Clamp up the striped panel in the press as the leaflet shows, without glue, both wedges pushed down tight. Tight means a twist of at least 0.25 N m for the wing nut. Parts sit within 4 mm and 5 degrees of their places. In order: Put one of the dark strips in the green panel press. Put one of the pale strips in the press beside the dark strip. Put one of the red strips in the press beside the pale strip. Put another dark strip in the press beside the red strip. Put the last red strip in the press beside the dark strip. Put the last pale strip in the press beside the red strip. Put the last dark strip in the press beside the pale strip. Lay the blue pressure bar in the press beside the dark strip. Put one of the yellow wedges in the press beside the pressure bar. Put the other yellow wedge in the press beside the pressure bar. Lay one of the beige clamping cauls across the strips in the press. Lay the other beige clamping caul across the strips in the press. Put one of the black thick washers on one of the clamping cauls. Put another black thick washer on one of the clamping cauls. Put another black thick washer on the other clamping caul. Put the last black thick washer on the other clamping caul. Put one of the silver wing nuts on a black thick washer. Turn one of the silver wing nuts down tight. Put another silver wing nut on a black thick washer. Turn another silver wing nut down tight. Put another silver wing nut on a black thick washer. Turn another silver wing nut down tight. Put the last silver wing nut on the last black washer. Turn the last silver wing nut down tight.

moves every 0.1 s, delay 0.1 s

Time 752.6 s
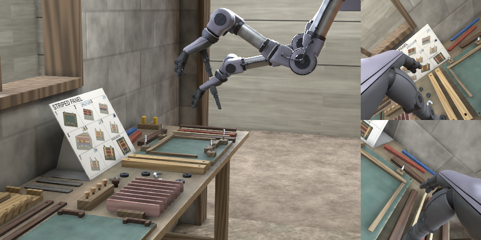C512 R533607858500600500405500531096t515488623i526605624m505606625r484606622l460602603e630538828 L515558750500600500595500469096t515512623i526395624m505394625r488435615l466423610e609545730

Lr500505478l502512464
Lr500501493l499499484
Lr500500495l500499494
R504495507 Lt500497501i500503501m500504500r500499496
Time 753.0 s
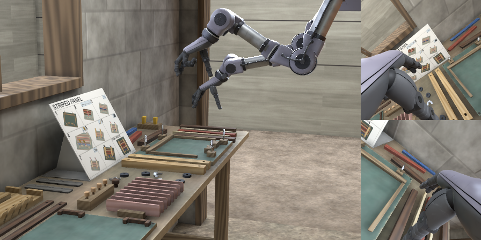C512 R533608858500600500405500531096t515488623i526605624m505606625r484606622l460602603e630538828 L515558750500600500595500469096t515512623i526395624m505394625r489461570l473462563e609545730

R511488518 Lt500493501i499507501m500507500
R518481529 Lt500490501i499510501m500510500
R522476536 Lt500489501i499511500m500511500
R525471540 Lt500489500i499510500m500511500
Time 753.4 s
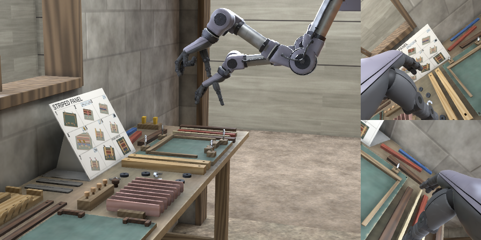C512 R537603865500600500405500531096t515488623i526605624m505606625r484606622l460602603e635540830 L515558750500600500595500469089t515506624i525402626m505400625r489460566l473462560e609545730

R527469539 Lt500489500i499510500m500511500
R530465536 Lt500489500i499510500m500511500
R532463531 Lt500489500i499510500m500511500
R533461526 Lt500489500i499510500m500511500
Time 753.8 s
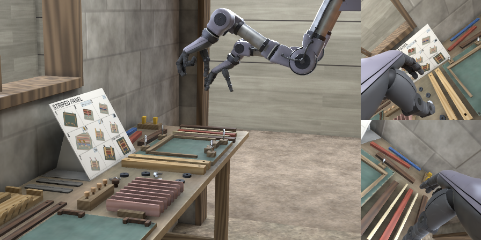C512 R549589882499600500405499531096t515488623i526605624m505606625r484606622l460602603e645545839 L515558750500600500595500469063t515492624i524415626m505414625r489460566l473462560e609545730

R534459522 Lt500490500i499510500m500507500
R535456519 Lt500498500i500505500m500505500
R535457517 Lt500498500i500503500m500504500
R533459515 Lt500497499i500503499m500502499r500500499l500500499
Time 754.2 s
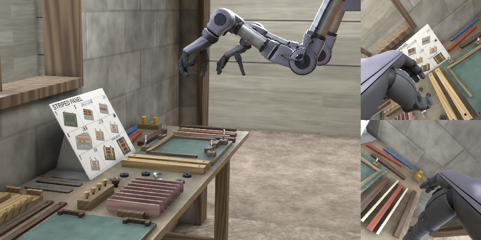C512 R564571891499600501405499531096t515488623i526605624m505606625r484606622l460602603e656548850 L515558750500600500595500469041t515481625i523426626m505425625r489460566l473462560e609545730

R530464514 Lt501484497i499509498m500507498r500500497l500500498
R524471511 Lt500498500i500501500m500501500r500500499l500500499
R518478509 Lt500495500i500502500m500503500
R511486505 Lt499506501i500495501m500497501r500500502l500500501
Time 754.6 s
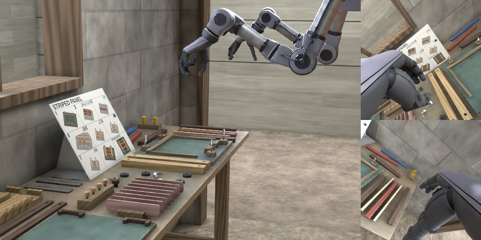C512 R577555897500600501405499531096t515488623i526605624m505606625r484606622l460602603e667546864 L515558750500600500595500469026t516473623i522432624m505430624r489460564l473462559e609545730

R504494503
hold
R500500500
hold
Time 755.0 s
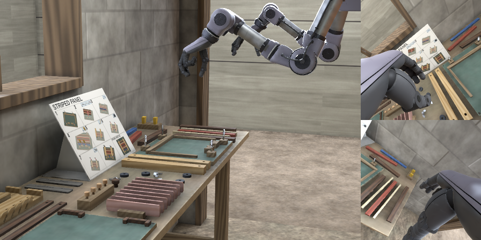C512 R580552898500600500405500531096t515488623i526605624m505606625r484606622l460602603e669544869 L515558750500600500595500469036t515478624i523427625m505427625r489460566l473462559e609545730

B501500497
B502501489
B505502479
B508503468
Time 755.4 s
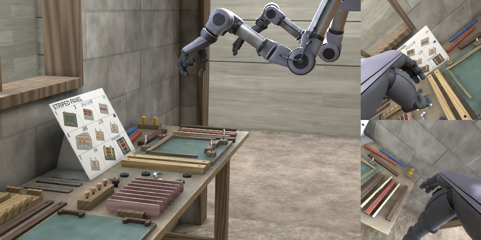C512 R582551900500600500406500533096t515488623i526605624m505606625r484606622l460602603e670544869 L514558753500600500594500467036t515478624i523427625m505427625r489460566l473462559e608545731

B510503458
B512504449
B513504441
B515505434
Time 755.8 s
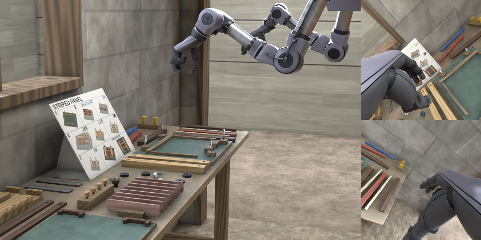C512 R594552911500600500411500546096t515488623i526605624m505606625r484606622l460602603e677544869 L507558775500600500589500454036t515478624i523427625m505427625r489460566l473462559e598545738

B516505430
B518506425
B519506421
B518505422
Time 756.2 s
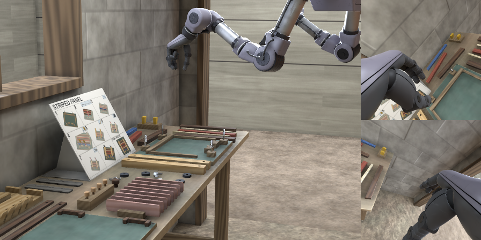C512 R617551924500600500423500564096t515488623i526605624m505606625r484606622l460602603e688544865 L502558811500600500577500436036t515478624i523427625m505427625r489460566l473462559e583545755

B518505424
B517505426
B517505428
B516505431
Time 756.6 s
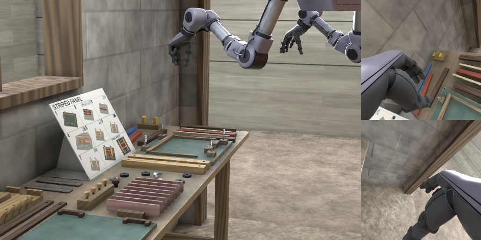C512 R644551933500600500440500580096t515488623i526605624m505606625r484606622l460602603e699544859 L505558849500600500560500420036t515478624i523427625m505427625r489460566l473462559e571545776

B514505438
B512504448
B511504455
B508503465
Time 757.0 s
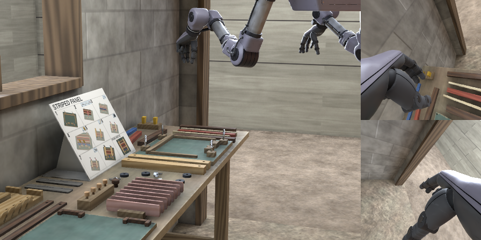C512 R665552935500600500456500590096t515488623i526605624m505606625r484606622l460602603e707544851 L514558878500600500544500410036t515478624i523427625m505427625r489460566l473462559e566545795

B505502476
B503501486
hold
hold
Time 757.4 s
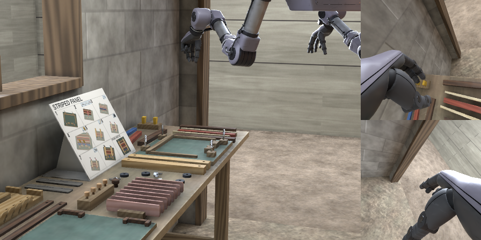C512 R673551935500600500462500592096t515488623i526605624m505606625r484606622l460602603e709544848 L518558887500600500538500408036t515478624i523427625m505427625r489460566l473462559e564545803

hold
hold
hold
R500501500 L500501500
R500505500e500505500 L500505500e500505500
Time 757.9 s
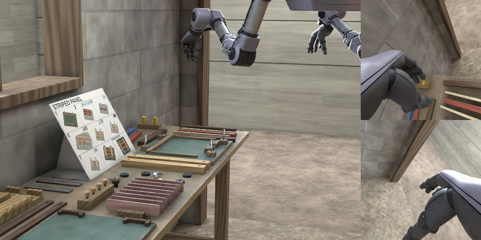C512 R673552935500600500461500592096t515488623i526605624m505606625r484606622l460602603e709544848 L518558887500600500539500408036t515478624i523427625m505427625r489460566l473462559e564545803

R500511500e500512500 L500511500e500512500
R500518500e500518500 L500518500e500518500
R500522500e500521499 L500522500e501521499
R500527500e500523497 L500527500e502522498
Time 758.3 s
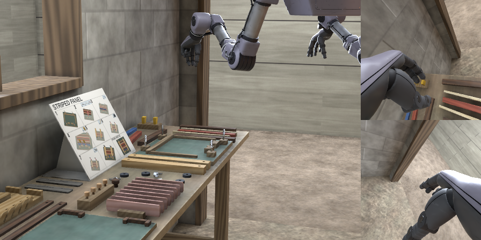C512 R673558935500600500461500592096t515488623i526605624m505606625r484606622l460602603e709549848 L518564887500600500539500408036t515478624i523427625m505427625r489460566l473462559e564549803

R500525500e500521498 L500524500e501521499
R500521500e500520499 L500521500e500520499
R500519500e500520500 L500520500e500520500
R500520499e500521500 L500520500e500521500
